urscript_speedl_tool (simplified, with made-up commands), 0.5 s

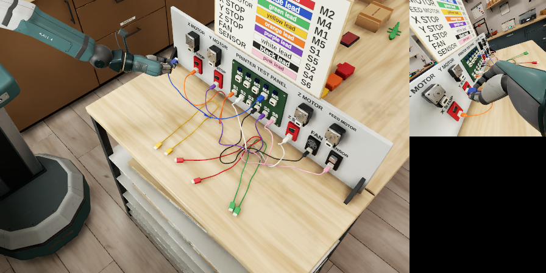R -121 836 984, 67 41 63, 68 1 -73, 4, tips 15 33 125, 16 60 126, 6 45 65. Base. Camera 1009, -1 78 62, 100 1 0

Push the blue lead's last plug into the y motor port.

speedl(in_tool([0.017, 0.146, 0.099, -0.04, -0.03, 0.03]), a=5)
rq_move(255)
set_thumb([0.001, 0.009, -0.003])
set_index([0.001, -0.010, -0.004])
set_middle([-0.001, 0.000, -0.001])
set_base([0.000, 0.000, 0.000])
